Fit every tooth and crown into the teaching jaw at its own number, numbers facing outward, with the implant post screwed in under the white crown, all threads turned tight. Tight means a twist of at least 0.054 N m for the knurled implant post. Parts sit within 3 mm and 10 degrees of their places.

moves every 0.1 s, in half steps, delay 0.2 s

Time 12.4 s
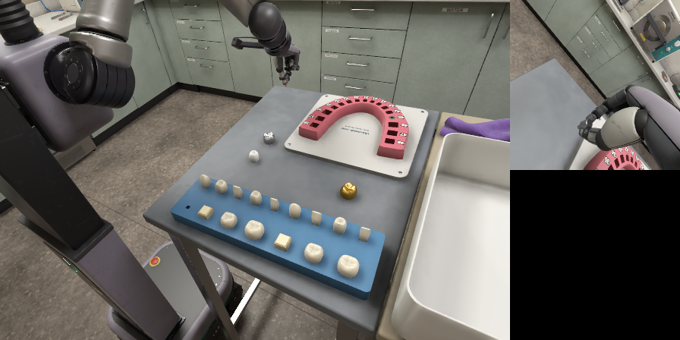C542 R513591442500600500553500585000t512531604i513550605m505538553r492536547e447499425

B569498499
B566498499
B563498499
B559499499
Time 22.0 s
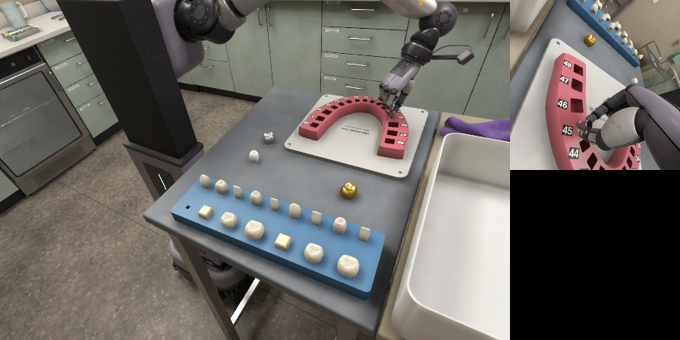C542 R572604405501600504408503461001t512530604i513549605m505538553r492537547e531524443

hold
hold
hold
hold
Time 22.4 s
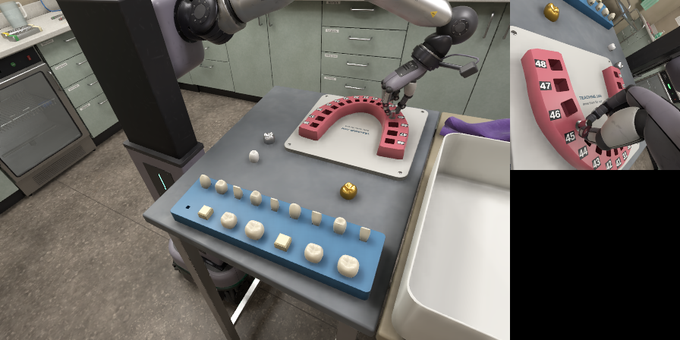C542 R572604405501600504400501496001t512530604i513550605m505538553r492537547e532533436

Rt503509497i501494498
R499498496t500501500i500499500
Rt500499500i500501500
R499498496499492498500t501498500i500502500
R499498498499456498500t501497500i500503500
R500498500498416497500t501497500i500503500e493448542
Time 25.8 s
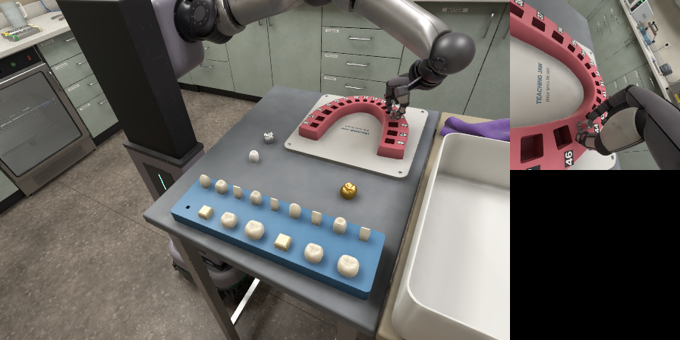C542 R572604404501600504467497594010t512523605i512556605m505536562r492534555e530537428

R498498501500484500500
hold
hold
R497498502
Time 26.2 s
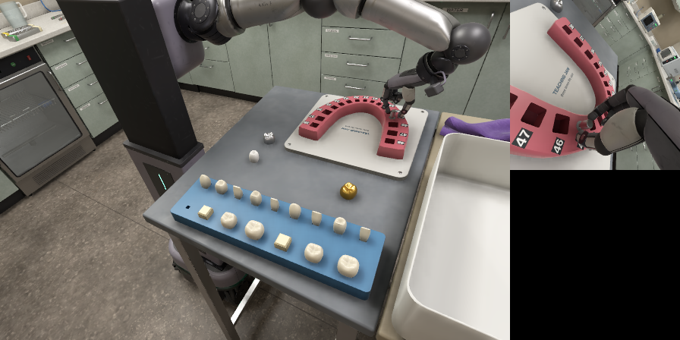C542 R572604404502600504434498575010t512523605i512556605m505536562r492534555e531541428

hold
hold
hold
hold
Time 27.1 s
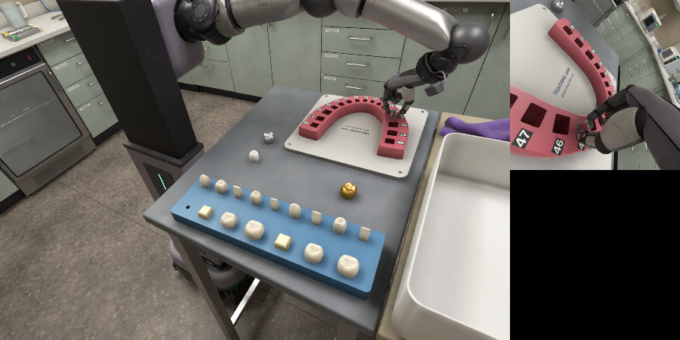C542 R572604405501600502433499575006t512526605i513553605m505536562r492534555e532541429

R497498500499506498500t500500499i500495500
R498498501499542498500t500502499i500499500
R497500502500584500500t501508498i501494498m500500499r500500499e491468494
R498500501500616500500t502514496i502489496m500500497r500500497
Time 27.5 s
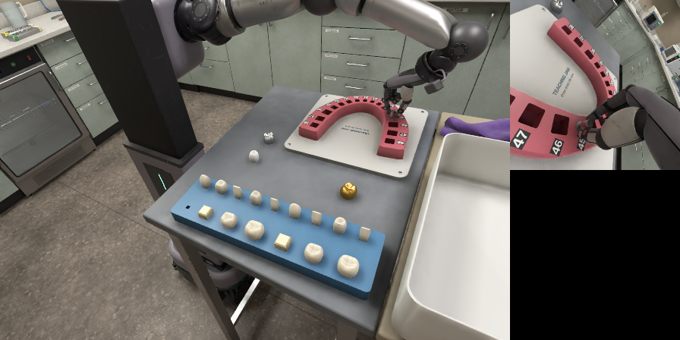C542 R572604405500600500434500575003t512528605i513550606m505536562r492534555e532540430

R498498501500630500500t502516495i502487495
R498498501500634500500m500500497e486432525
R497498502500636500500t503515495m500500497r500500498
R497498502502636499500t504515495r500500498
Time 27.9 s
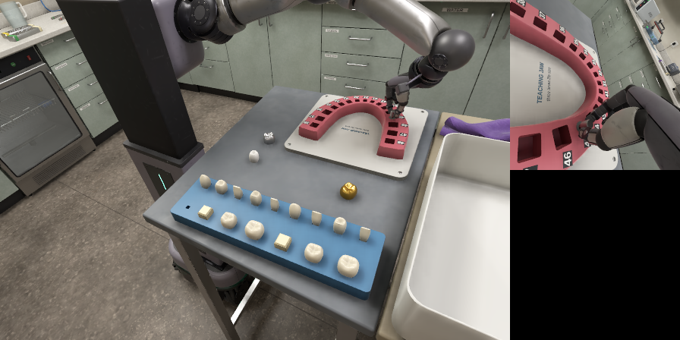C542 R572604405500600500483500599000t511529604i513549605m505537560r492534553e530533431

R497498502502636499500m500500497r500500498e481432550
R497498502500634500500
R498498504500634500500m500500498r500500498
R498498504500634500500t505516494m500500498e479448568
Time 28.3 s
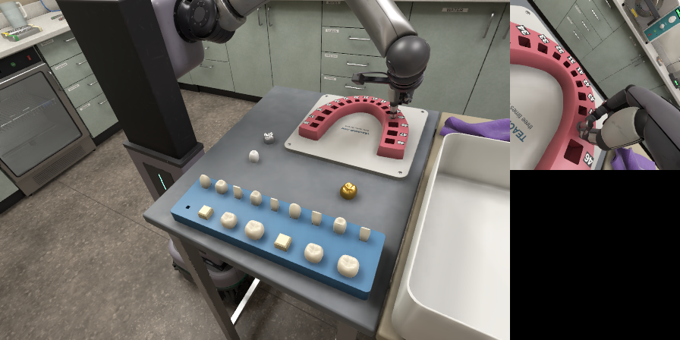C542 R572605405501600500558500582000t511529605i513548605m506537557r492534551e528521437

R498498504500634500500
R498498504500634500500t505515495m500501498r500501498
R499498506500634500500
R499498506500634500500
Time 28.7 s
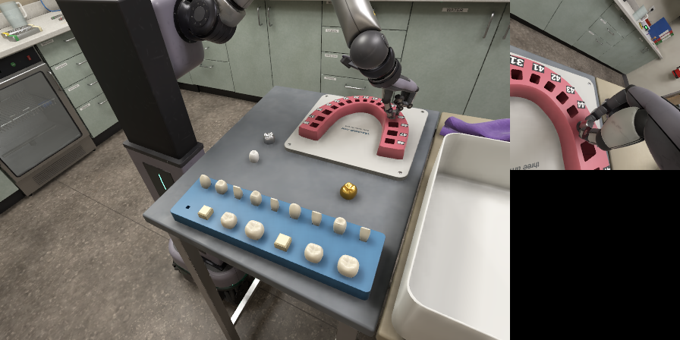C542 R572604405501600500598499517000t511530604i513548605m506537554r492534549e525512448

R499498506500634500500
R499498506499634498500r500501499
R501498504497634500500e485482469
R501498504497634500500
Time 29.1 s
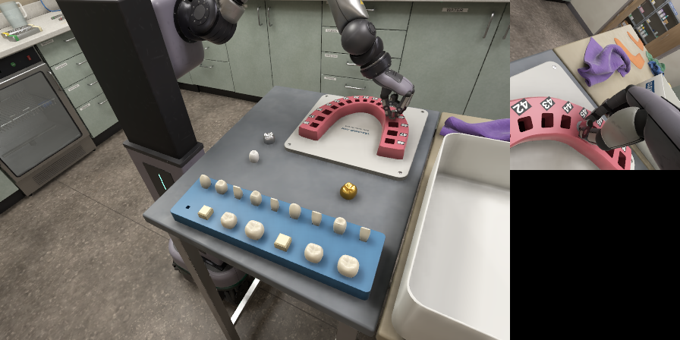C542 R572605404500600500582500443001t511530604i513548605m506538553r492535547e522508459

R502498506500634500500e521524471
R502498506503634500500
R503498505502634499500
R502498503502634499500e546568468
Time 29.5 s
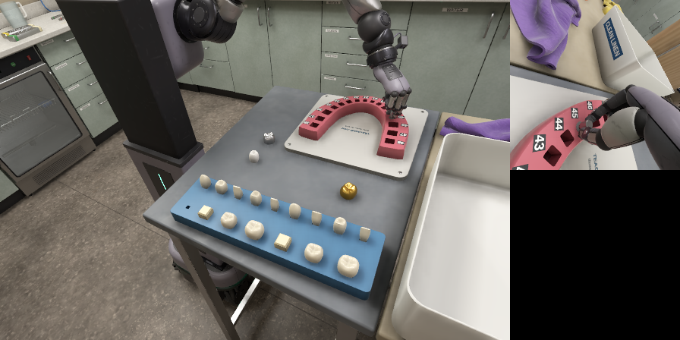C542 R571605404501600499519499402001t512529605i513548605m506538553r492536546e521507455

R502498503500634500500t506516495i502489496
R502498503501634502500
R501498502503634500500e536590440
R501498502502634499500
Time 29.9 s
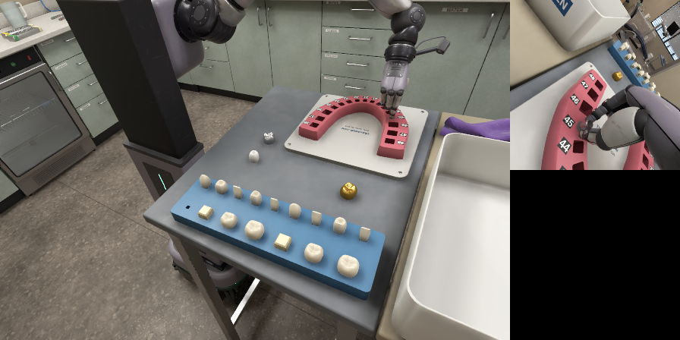C542 R571605405501600499444500417001t511530605i513548605m506538553r492536546e527517450

R500498500502626499500
R499498498500590500500
R499498498
R499498498500518500500
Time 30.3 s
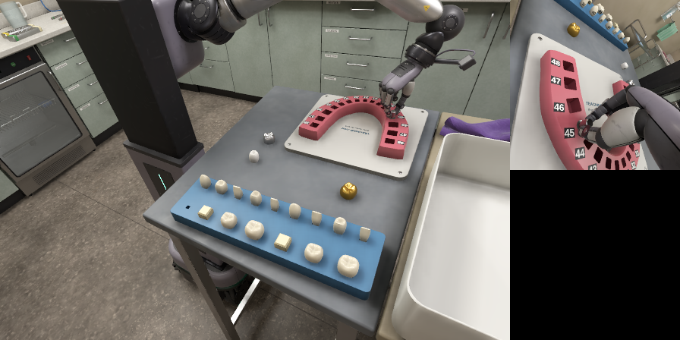C542 R572605405501600500402500480000t513530605i513549606m506538553r492536546e532530440

hold
hold
Rt503514495i502487495
Rt502507498i501493498
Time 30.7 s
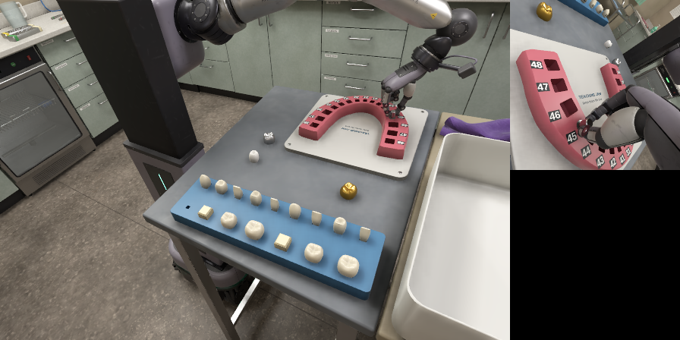C542 R572605405500600500400500501001t513530605i513549605m506538553r492536546e533535437

R499496498t501500500i501500500
Rt500498500i500501500
R497496500t500497500i499502500
R497496500500476500500t500497500i499503500
R498496501500436500500t500494500i499505500m500500502r500499502e495462531
R500498503498398501500t500496500i500504500m500500503r500498505
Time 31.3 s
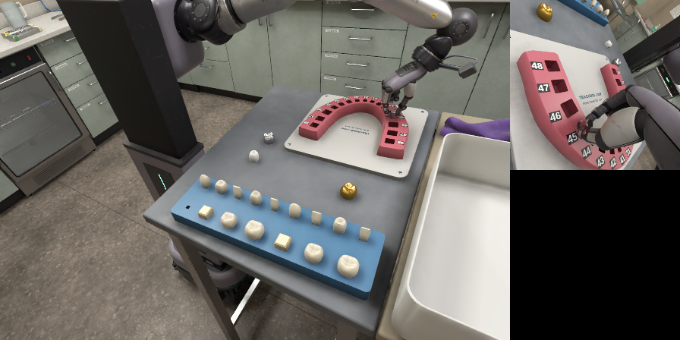C542 R572604405500600500400500501004t513528605i513552606m506538553r492536546e533535437

R498498504498376501500m500499503r500498505
R497496502498368501500m500499506r500499505e474416560
R497496502500366500500m500500504r500500504
R498496501500366500500i500499500m500501503r500500503
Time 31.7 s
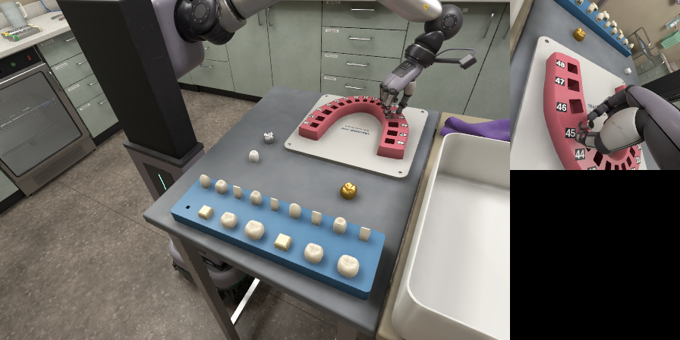C542 R572605405500600500410500456011t513523605i513556606m506537556r492534551e532526444

R498498501500368500500m500500502r500500502e457430533
R500498503498368501500
R498498504500368500500
R498498504500368500500m499500502
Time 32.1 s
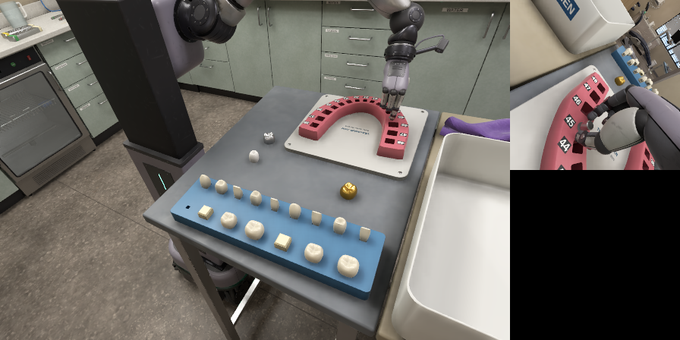C542 R572604405500600499467500406011t513523605i513556606m506537560r492534555e525513452

R498498504500368500500
R498498504500368500500m500500501e500504534
R498500504502368499500
R496500505503368500500e524530503
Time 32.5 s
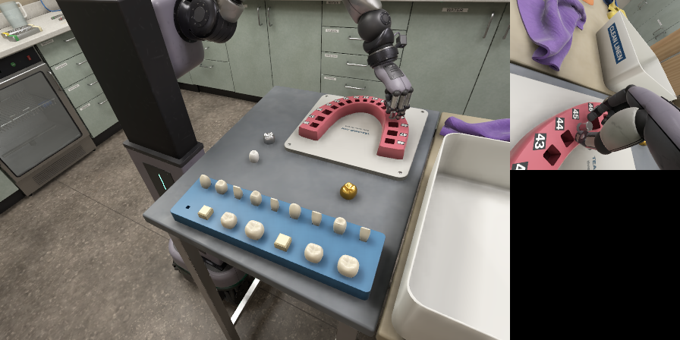C542 R572604405500600499542499409010t513523605i513556606m505537562r492534555e520506456

R496498505503368500500
R498496501500366500500
R498498501502366499500
R498498501502366499500
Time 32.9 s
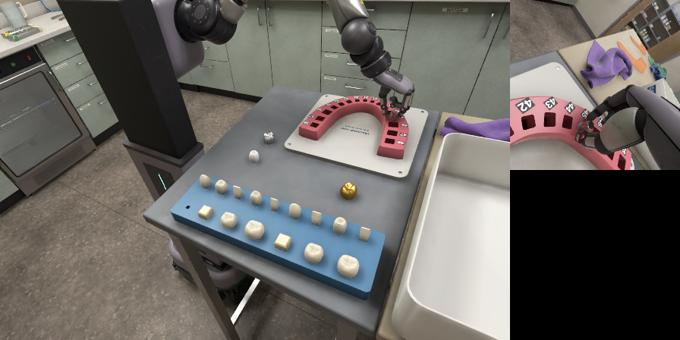C542 R572604405500600499593500464010t513523605i513555606m505537562r492534555e523509458

R498500501502368499500
R498500501500368500500
R498500501500368500500e517556430
R497498502500368500500
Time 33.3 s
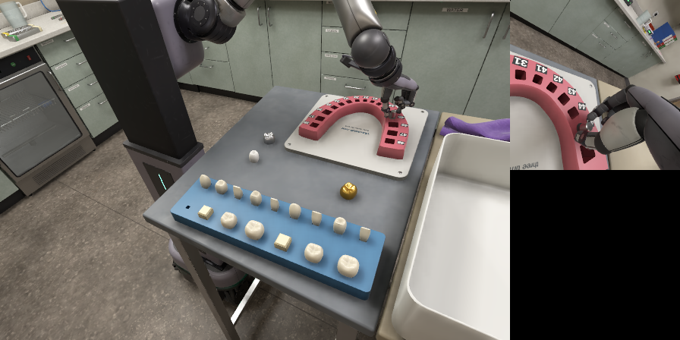C542 R572604405500600499592500540010t513523605i513555606m506537562r492534555e526515446

R496498501501368502500
R496498501501368502500
R498498501501368502500
R498498501500368500500
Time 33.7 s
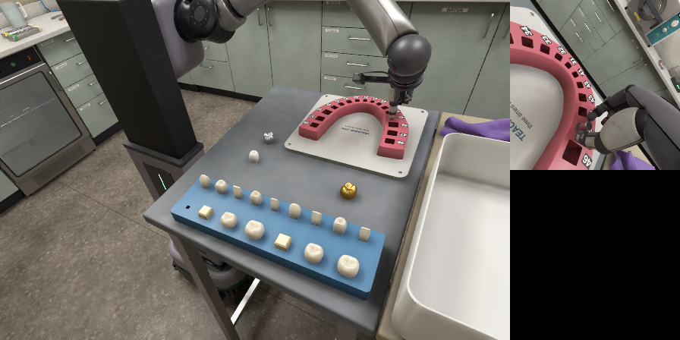C542 R572604405501600500538500593010t513523605i513555606m506537562r492534555e529524435

R498498501500368500500
R498498501500392500500
R498498501500434500500
hold
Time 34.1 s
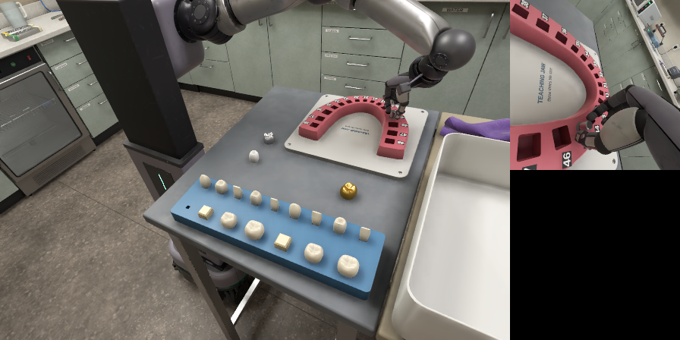C542 R572604405500600500462500593010t513523605i513555606m506537562r492534555e531536430

hold
hold
R498498501
hold
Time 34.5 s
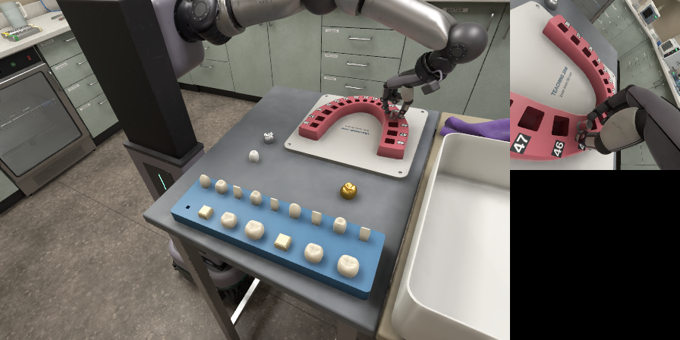C542 R572604405500600500437500578010t513523605i513555606m506537562r492534555e532540430

hold
Rt500506500i501494500
R497500502i501493500
Rt500506500i501493500
Rt499506499i500493499
Rt500504499i500495499
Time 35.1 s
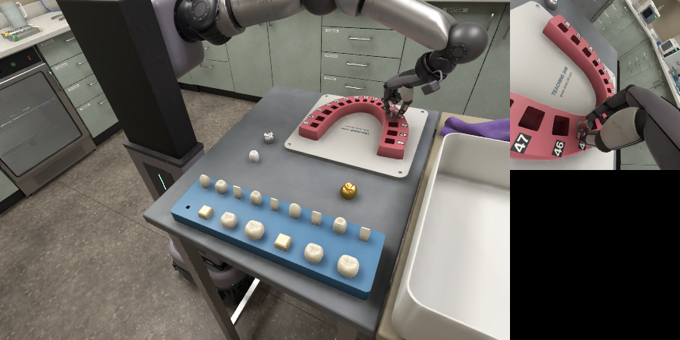C542 R572604405500600500438500578004t513527605i514551606m505537562r492534555e532540430

R498498501497506500500t501509497i501490496m500500499r500500499e499496491
R500500503497544500500t502514495i503485494m500500497r500500497
R500500503499588498500t502515494i503484493
R498498501500622500500m500500497
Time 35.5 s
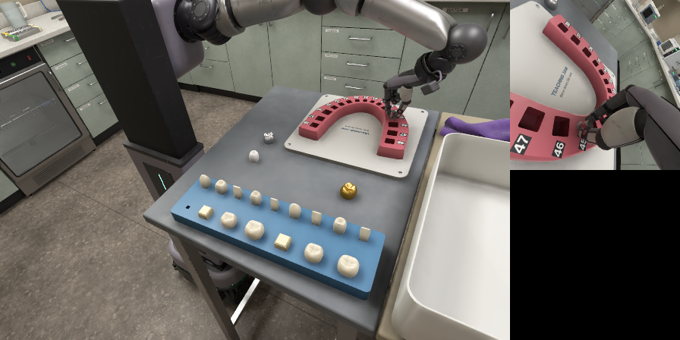C542 R572604405500600500438500578002t512529605i513549606m506537562r492534555e532540430

R498498501502636499500i502486494m500500497r500500498
R498498501502640499500r500500498e486430529
R498498501500642497500
R498496501500640500500i501487495m500500497r500500498
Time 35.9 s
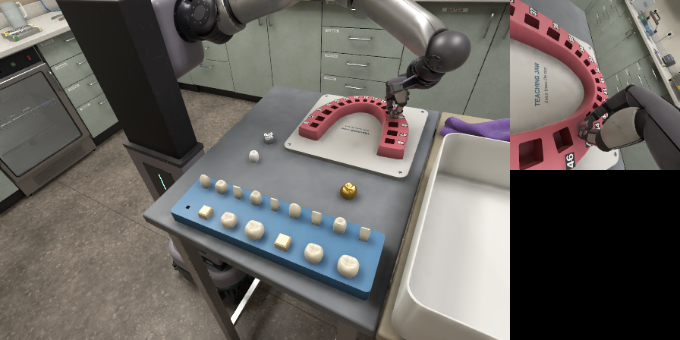C542 R572605405500600500491500600001t512529604i514548605m506537558r492534552e530532432

R498496501500640500500e479432554
R498498501500640500500
R498498501500640497500t504515495m500500498r500501498
R498498501500640500500
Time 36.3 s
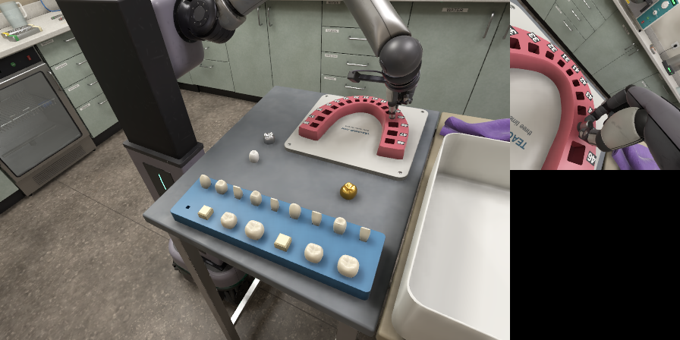C542 R572605405500600500567500574001t511529604i514548605m506537555r492534549e528520439

R497498502500640500500e480460580
R497498502500640500500
R497498502499640498500t505516495m500501499r500501499
R497498502499640498500
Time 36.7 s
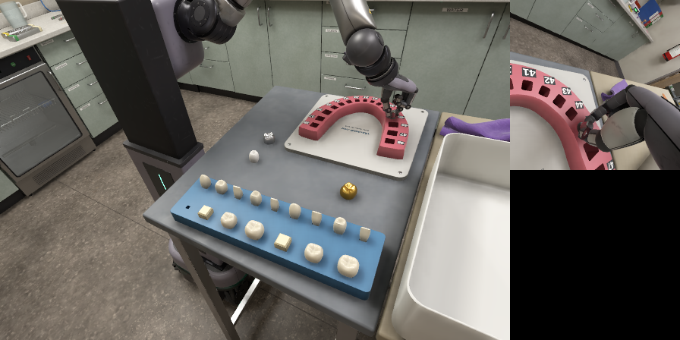C542 R572605405500600500600500502001t511528604i513547605m506537553r492535548e524512451

R500498503499640498500
R500498503499640498500
R500498503500640500500
R500498503500640500500e522524465
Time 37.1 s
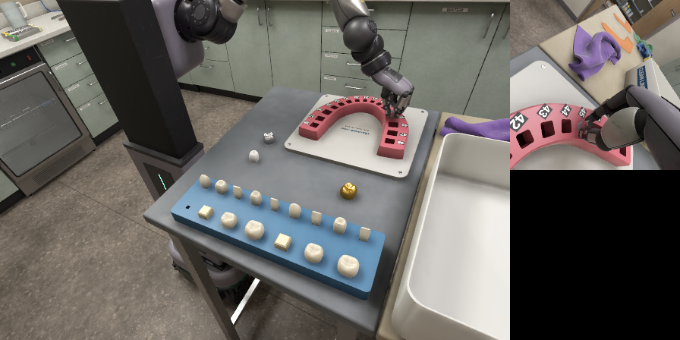C542 R572605405501600499570499428001t512529604i513548605m506538553r492536547e521507459

R501498504502640499500
R501498504502640499500
R501498504502640499500e545572463
R502498503502640499500
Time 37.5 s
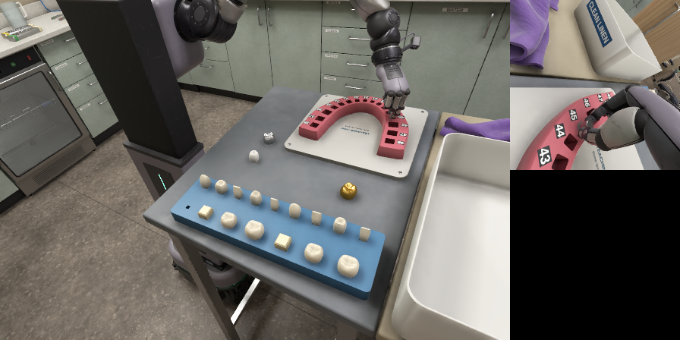C542 R572605405500600499496499400002t512529605i513548605m506538553r492536547e523509454

R501498502502640499500
R501498502502638499500e534594430
R501498502502632499500
R500498500500594500500
